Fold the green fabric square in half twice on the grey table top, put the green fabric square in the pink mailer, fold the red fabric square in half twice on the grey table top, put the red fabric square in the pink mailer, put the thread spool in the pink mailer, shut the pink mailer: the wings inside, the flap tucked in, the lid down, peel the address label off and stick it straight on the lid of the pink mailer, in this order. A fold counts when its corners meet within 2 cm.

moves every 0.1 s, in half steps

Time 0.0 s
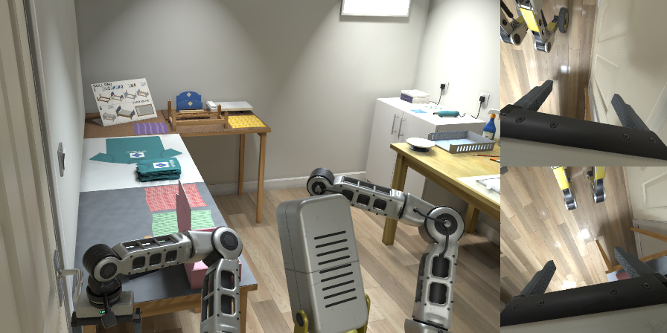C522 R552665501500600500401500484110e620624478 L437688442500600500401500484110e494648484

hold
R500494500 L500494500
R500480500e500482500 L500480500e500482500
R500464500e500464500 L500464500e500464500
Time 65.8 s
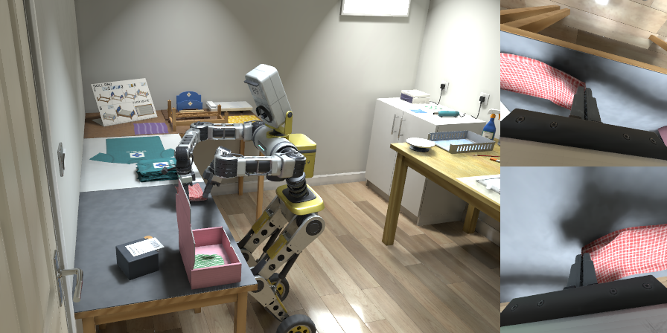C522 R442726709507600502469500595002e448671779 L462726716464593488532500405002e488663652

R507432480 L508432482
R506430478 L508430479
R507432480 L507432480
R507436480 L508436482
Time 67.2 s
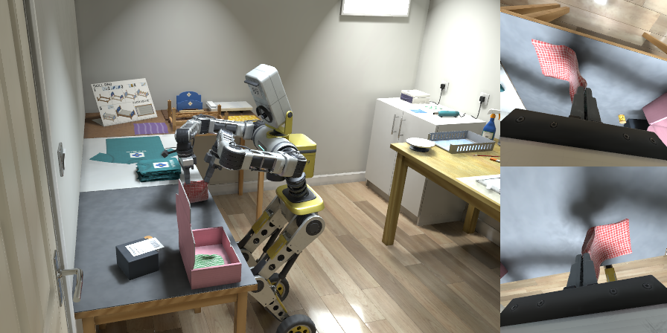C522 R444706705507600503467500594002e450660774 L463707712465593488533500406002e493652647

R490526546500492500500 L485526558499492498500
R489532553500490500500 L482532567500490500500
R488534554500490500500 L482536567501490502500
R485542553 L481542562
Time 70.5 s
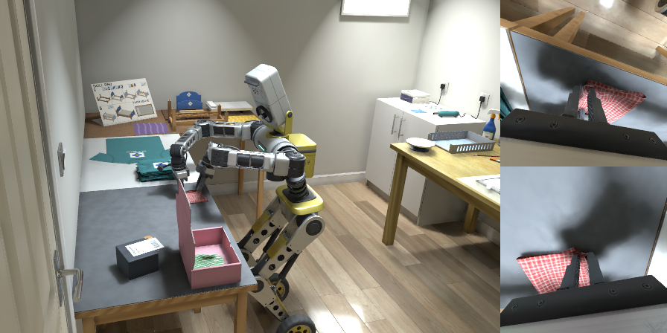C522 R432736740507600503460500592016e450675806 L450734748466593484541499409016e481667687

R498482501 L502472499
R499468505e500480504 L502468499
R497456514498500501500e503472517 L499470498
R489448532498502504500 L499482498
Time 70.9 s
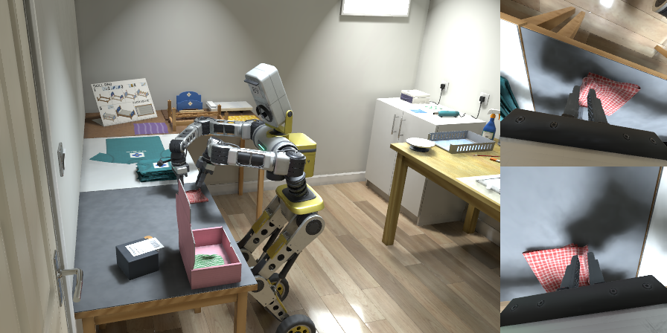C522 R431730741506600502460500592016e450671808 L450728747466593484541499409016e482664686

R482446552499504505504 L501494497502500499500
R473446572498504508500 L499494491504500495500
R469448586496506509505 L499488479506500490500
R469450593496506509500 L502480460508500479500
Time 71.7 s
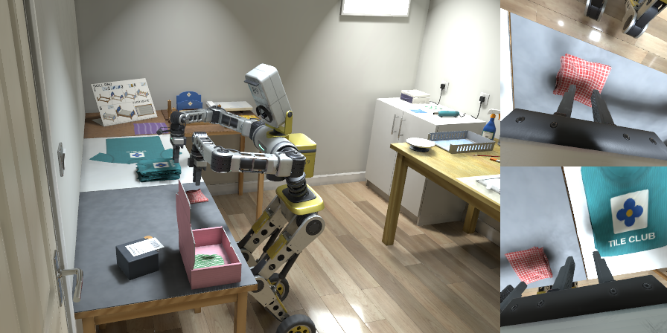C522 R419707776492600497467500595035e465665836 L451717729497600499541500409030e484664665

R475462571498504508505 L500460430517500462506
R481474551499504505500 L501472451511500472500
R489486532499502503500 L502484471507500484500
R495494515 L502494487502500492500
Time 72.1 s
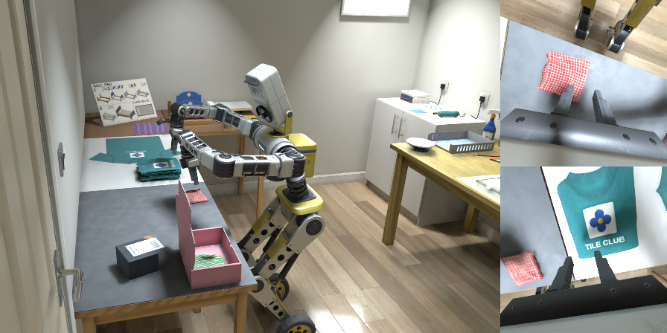C522 R415701788488599496470501595040e470664841 L451711718518598509540501409036e486665658

L500498496
hold
hold
R505504488 L501504509497500507500
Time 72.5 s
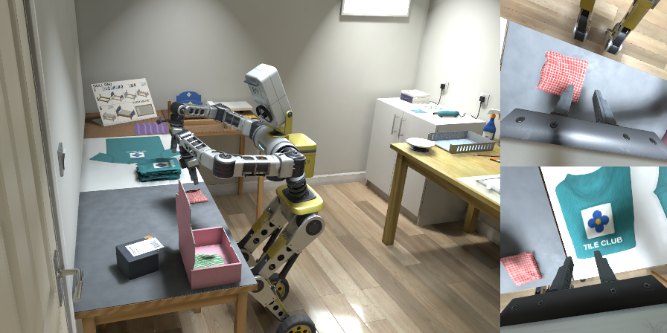C522 R415701788488599496470500595040e470664842 L451711717520598509541500409036e486665658

R507510473501500497500 L501510525494500513500
R513522448503496493500e479492476 L504516549488500523500
R522532427504494491497e468492461 L506522569484500533497
R526538408504494491500e455504443 L508526584482500543500
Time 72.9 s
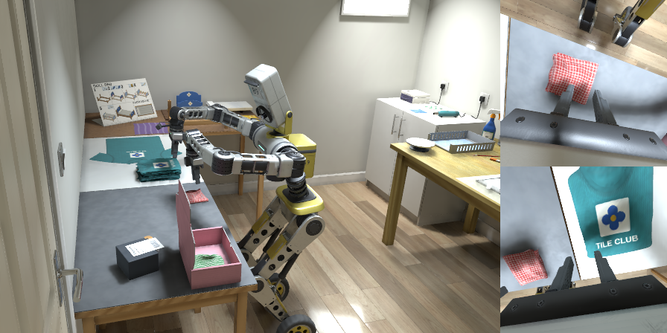C522 R417704780491600497468500595040e465663836 L451713725507600502541499409036e484663664

R530544394505494488500e449510430 L507528594479500547500
R531546391503492486500e450508420 L507526591480500544500
R532544393503492486500 L507522578484500540497
R528540402503494489500 L504514554490500529500
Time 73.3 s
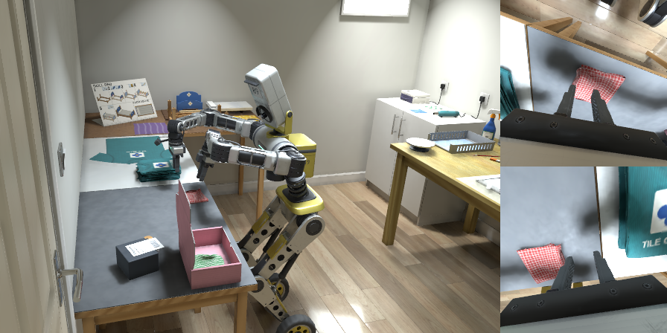C522 R423714757500600500463500593037e454665819 L453719744474596487541499409030e482659683

R524534416504496491493 L503508533494500517500
R516524441503496493500 L502504515
R509514464
R504506484
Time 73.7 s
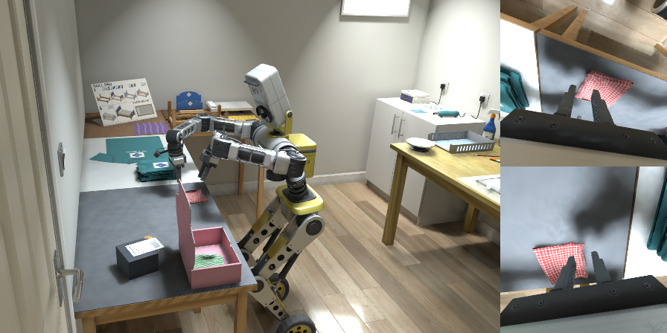C522 R428720741507600503460500591030e450667806 L454721751463591483541500409030e483659689

L500500500500502500500
hold
hold
R501514502499500498500 L495508496
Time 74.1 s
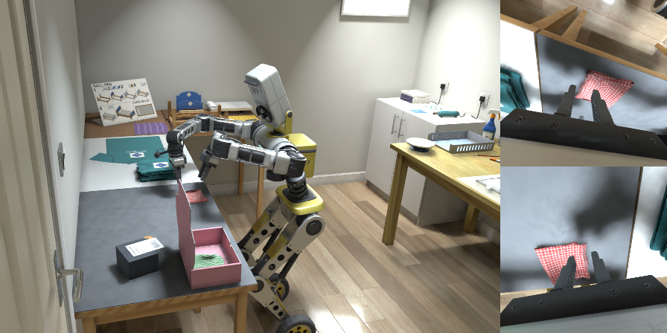C522 R428721740506600503460500592030e450668806 L454721751463591483541500409030e483659689

R505530504496500498500 L493520492
R509550507496500498500 L488540488
R510560508495500499500 L486552485
R508558505 L487552487
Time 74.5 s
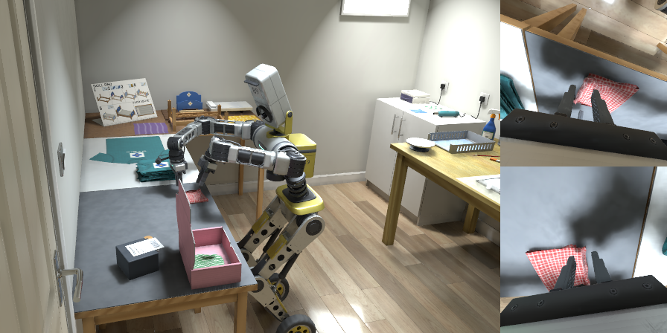C522 R430730741508600500460503591030e450673809 L451729748463591483541500409030e482662688

R504546502497500499500 L492542491
R503530501 L497526495
R501518502 L500514500
R500508500 L500506500
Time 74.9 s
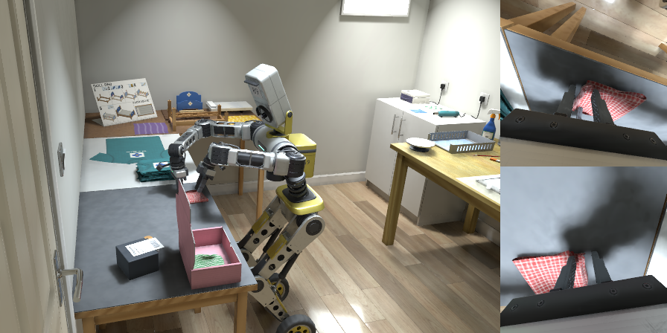C522 R430737742508600499460505591030e451676810 L450735747463591483541500409030e482666687

R500506500500500500493 L500502500500500500493
R501506497 L502500496
R504506495502500499487 L503500493500500500485
R503506493 L502500492
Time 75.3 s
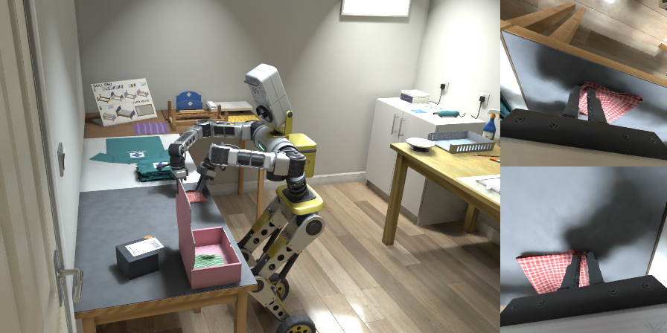C522 R431737741508600498460505591015e451676809 L451735746463591484541500409015e482666687

R503506493502500499493 L502500492500500500493
R505506492 L502500492
R506508494502500499495 L502500492499500498495
R505508492 L502500492
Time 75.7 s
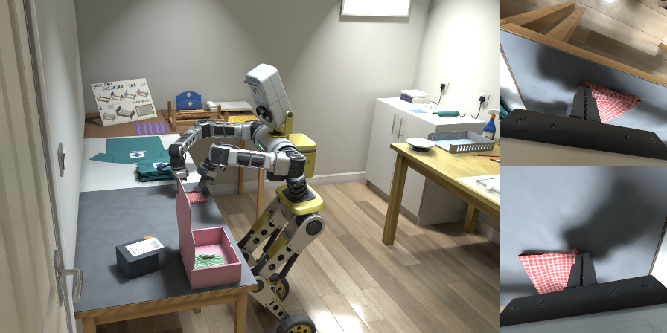C522 R431737739508600499460505591002e450676808 L451735745463591483541500409002e482665685

R505508492 L505502492
hold
R503508498
hold
hold
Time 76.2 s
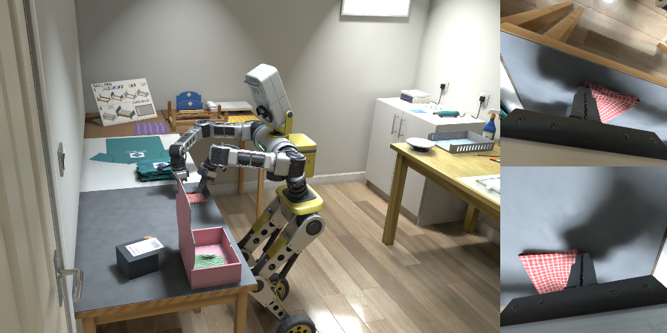C522 R432737738508600499460504591002e450676807 L452735744463591483541499409002e482665684

R502502499 L501496497
R502494496 L501492497
R503482493503500501500 L501484495
R504470491504500502500 L504478491
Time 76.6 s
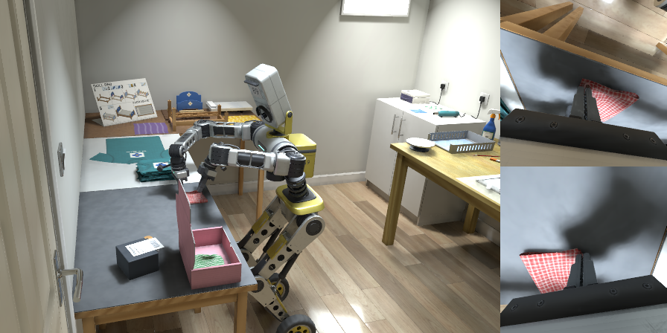C522 R432736738509600500460504591002e450675806 L452734743463592483541499409002e482664683

R504464491504500502500 L504474491
R504464491504500502500 L504476491
R503472493503500501500 L503482493
R502484496 L502488496
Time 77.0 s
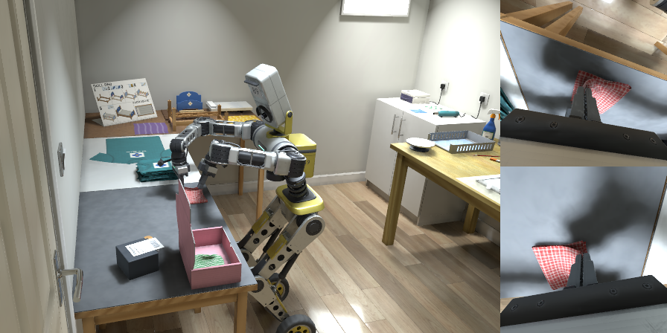C522 R433728736507600502460501591002e449672804 L453729741463592483541499409002e482661681

R501494497
hold
L500500500
hold
R500498500
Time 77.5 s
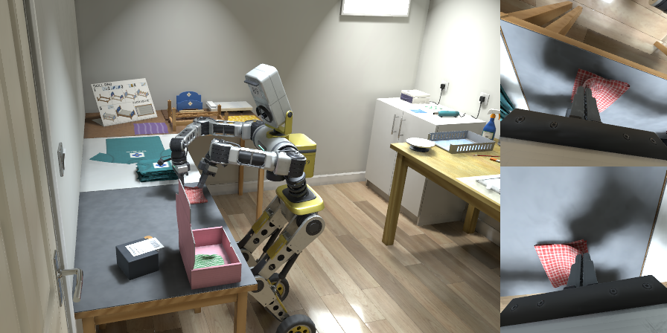C522 R433728735507600502460501591002e449672803 L453728741463592483541499409002e482660681

R503494493 L503494493
R506486483 L505486485
R512474465e496480470 L509474472e502492487
R518464452 L514464461
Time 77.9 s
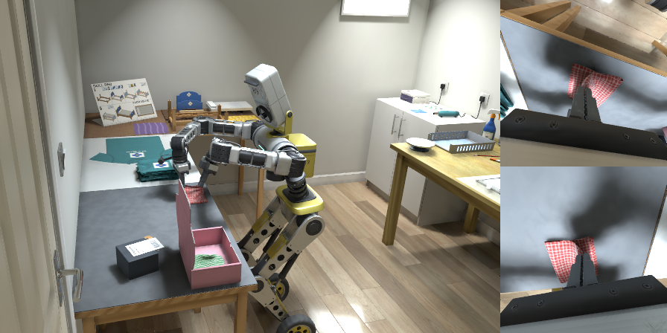C522 R435723730507600502460501591002e448669800 L455724737463591483541499409002e482659677

R521460446 L518460452
R524458442 L520460448
R525462444 L522462447
R524466446 L523464449
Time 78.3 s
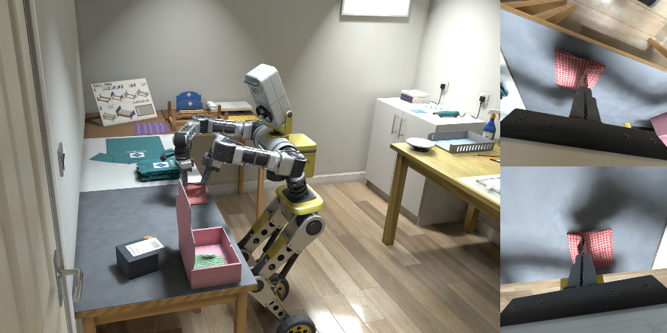C522 R440715718507600503460501591002e448665789 L459715725463591483540500409002e486653665

R518474459 L519476461
R511486475 L511486475
R503502493 L503502493
R496516509 L496518509
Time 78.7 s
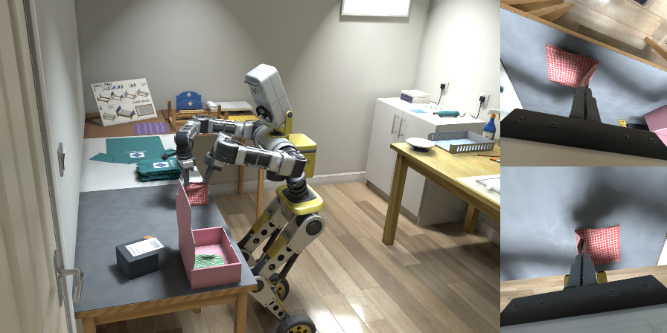C522 R442713713507600503460501591002e448663783 L461713721463592483541499409002e488651659

R490536522 L490536522
R486550531 L485548530
R482554536 L483552538
R481552539 L482552541501500502500
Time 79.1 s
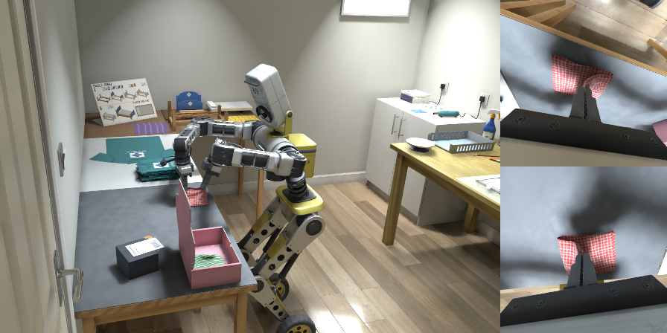C522 R439723720507600502460501591002e448668789 L458723728464592483541499409002e485657666

R484548540 L483546538
R485542537 L485538537
R484534535 L485530534
R484528533 L486526531
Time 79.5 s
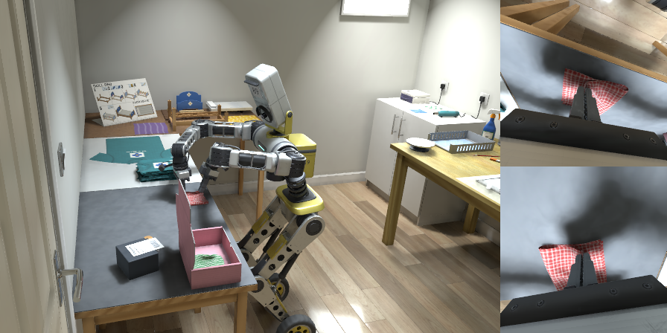C522 R435732729507600502460501591002e448672796 L454731736463591483541499409002e482662675

R489522528 L487522529
R490516522 L489516525
R491510517 L493510516
R494506510 L496506509
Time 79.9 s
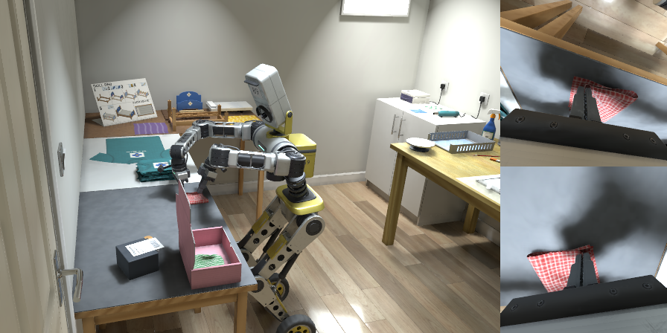C522 R433735733507600502460501592002e449674801 L452735740463591483541500409002e482665681

R499504505
R499500503501500502513 L499500503500500500513
R500498500 L498498501
R500496500 L500496500
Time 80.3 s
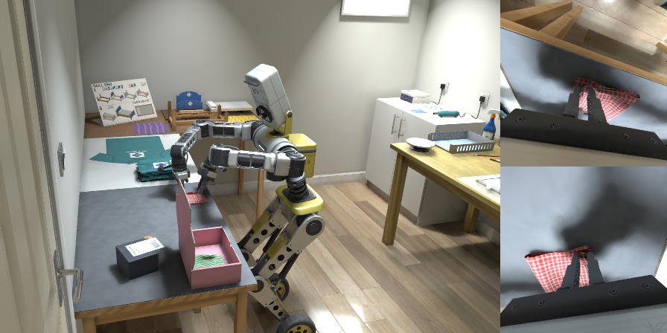C522 R433735733507600503460500592015e449674801 L452735741463591483541500409015e482665681

R500498500 L500498500
R498500504 L498500504
R494500513 L494500510
R492500521500500500504 L492498518500500500505
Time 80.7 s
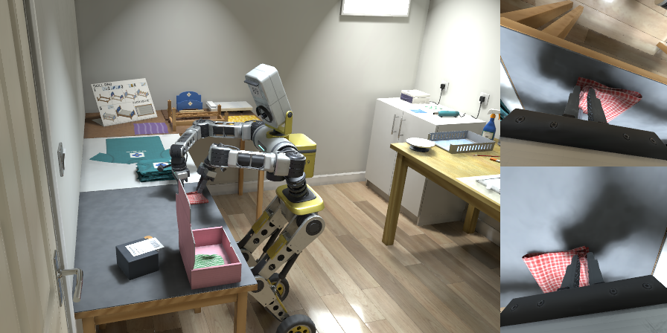C522 R432735735507600503460500592015e449674802 L451734743463591483541500409015e481665682

R492502521 L494498517
R493506516 L495498512
R495508508500500500497 L496500505
R499508503 L498504501
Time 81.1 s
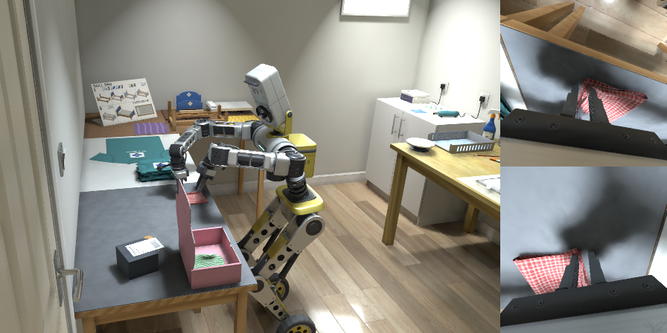C522 R431736738506600503460500591016e449674805 L450734745463591483541500409020e482666685

R500506500 L500504500500500500496
hold
hold
hold
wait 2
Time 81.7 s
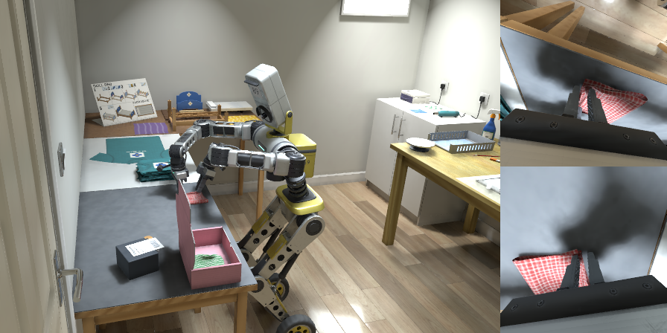C522 R431737738506600503460500591016e450675805 L451735745463591483541499409016e481666685

R501492502 L499486505501500497500
R502484503 L500470512502500496500
R501468509 L501464513502500496500
R497454518 L502468511
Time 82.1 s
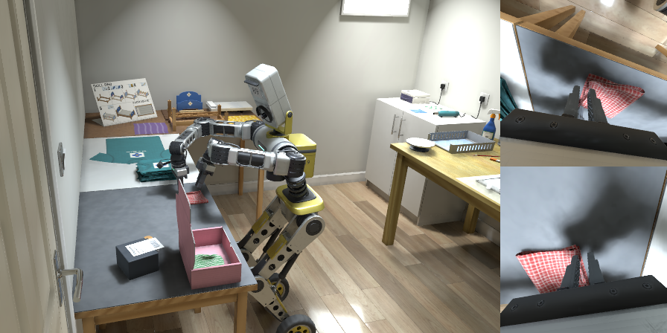C522 R431732740506600503460500591016e450673806 L451729747465592484541500409016e482664686

R489446537499502503500 L500480507501500497500
R484444556499504505504 L498494501
R476444573496506509500 L499496491501500495500
R469448586496506509505 L501490478506500490500
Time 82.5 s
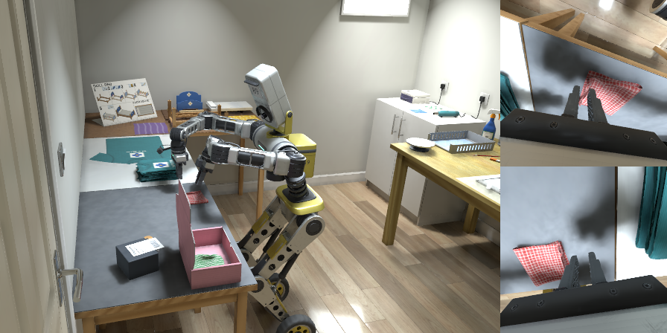C522 R427719753501600500463500593025e453668817 L451726746469594485541499409016e482663685

R467450594496506509500 L501478458511500479500
R467450594496506509505e542478571 L500468437514500469507
R467452594497506511500 L500460421518500459500
R468452591497506511505 L500454414520500456511
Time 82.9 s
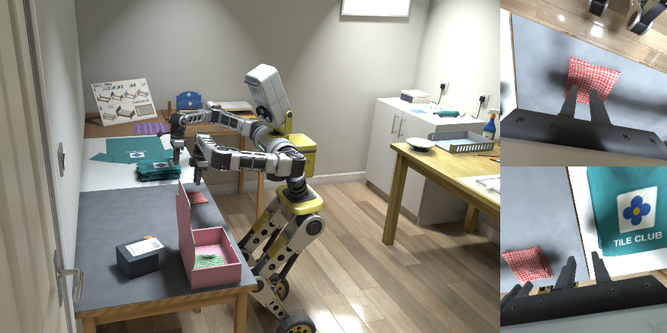C522 R420709774493600497467500594035e462664833 L450719732493600497541500409029e483663670

R470456583496506509500 L500456418518500457500
R474462574498504508505 L500462430517500462507
R482472552499502505500 L501472451512500474500
R490484529499502503500 L502482471507500484500
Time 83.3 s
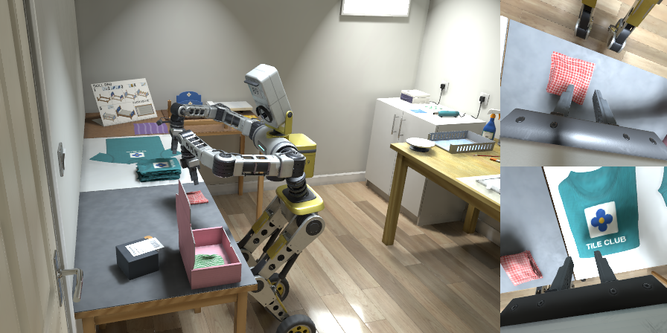C522 R416702787488599495469501595040e469664841 L451712719516598508541501409036e486664658

R495494515501502502500 L502494487
hold
L500500500
hold
L500502500
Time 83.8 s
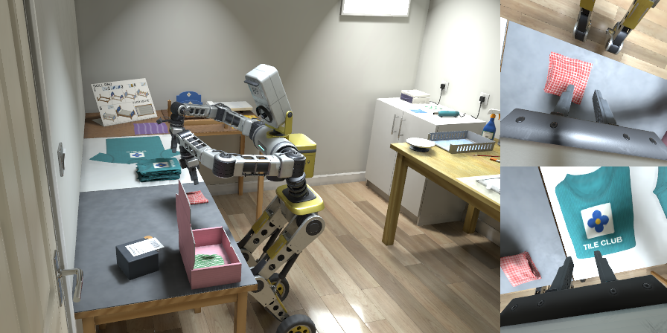C522 R415701789487599496470500595040e470664842 L451711717519598508541500409036e486664657

L499514498
L498530497502502499500
L495554496503506501500
L494574494504510502500
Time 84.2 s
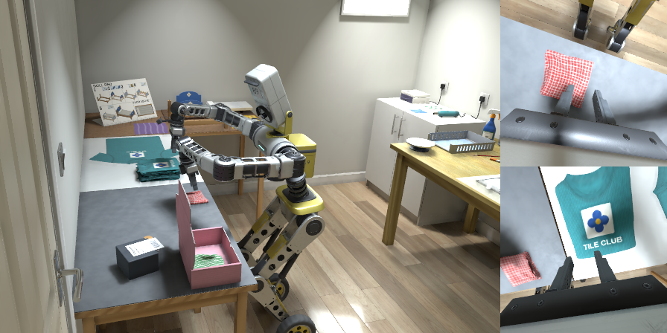C522 R415701789487599496470500595040e470664842 L450720717519598509538501407036e486668657

L496580493504510502500
L497576495504508502500
L498562497
L499546498502502499500
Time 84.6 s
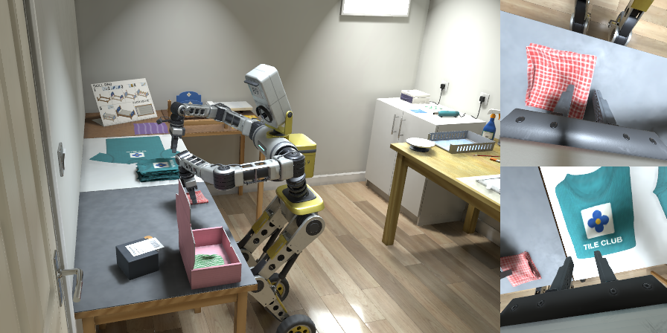C522 R415701788487599496470500595040e470664842 L450733716518598510533504406036e487677656

L499528498
L500516500
L500508500
L501506502498500501491
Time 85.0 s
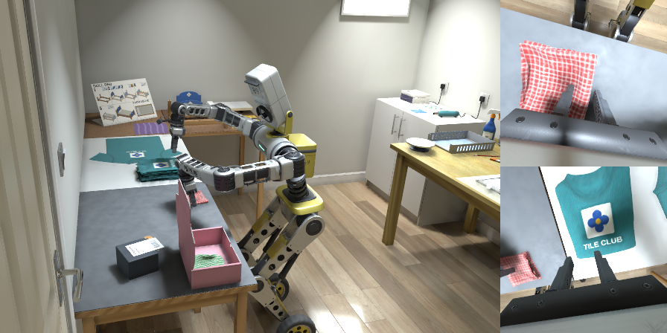C522 R415701788487599496470500595040e470664842 L449737716519598511533504406036e487679656

L499506505
L498506508500500500484
L498508508
L498508508499500498491
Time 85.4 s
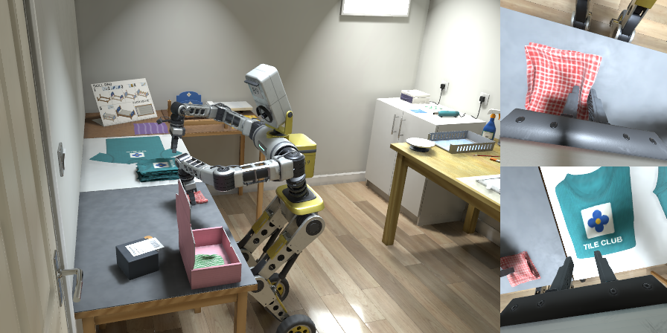C522 R415701788487599496470500595040e470664842 L449737717518598511533505406009e486679657

L497508511
L497508511
L497508511500500500500
L499508510
